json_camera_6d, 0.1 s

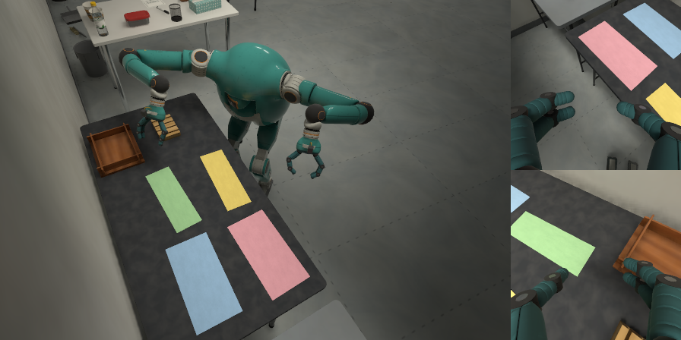R -447 -134 1353, -26 92 29, -91 -33 24, 79, tips 0 -49 146, 12 48 147, -12 48 146. L 182 19 1209, -15 95 28, -98 -18 9, 56, tips 0 37 134, 12 -36 136, -12 -36 136. Base. Camera 1136, 4 -62 -78
{"right": {"position": [-0.447, -0.134, 1.353], "rotation": [-0.315, 0.209, -0.926, -0.914, -0.329, 0.236], "gripper": 0.079, "thumb": [0.000, -0.049, 0.146], "index": [0.012, 0.048, 0.147], "middle": [-0.012, 0.048, 0.146]}, "left": {"position": [0.182, 0.019, 1.209], "rotation": [-0.137, 0.260, -0.956, -0.980, -0.179, 0.092], "gripper": 0.056, "thumb": [0.000, 0.037, 0.134], "index": [0.012, -0.036, 0.136], "middle": [-0.012, -0.036, 0.136]}, "base": [0.000, 0.000, 0.000]}

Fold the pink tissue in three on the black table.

{"right": {"position": [-0.446, -0.133, 1.352], "rotation": [-0.314, 0.209, -0.926, -0.914, -0.330, 0.236], "gripper": 0.079, "thumb": [0.000, -0.049, 0.146], "index": [0.012, 0.048, 0.147], "middle": [-0.012, 0.048, 0.147]}, "left": {"position": [0.183, 0.019, 1.209], "rotation": [-0.137, 0.260, -0.956, -0.979, -0.180, 0.091], "gripper": 0.056, "thumb": [0.000, 0.038, 0.134], "index": [0.012, -0.036, 0.135], "middle": [-0.012, -0.036, 0.136]}, "base": [0.009, 0.018, 0.020]}
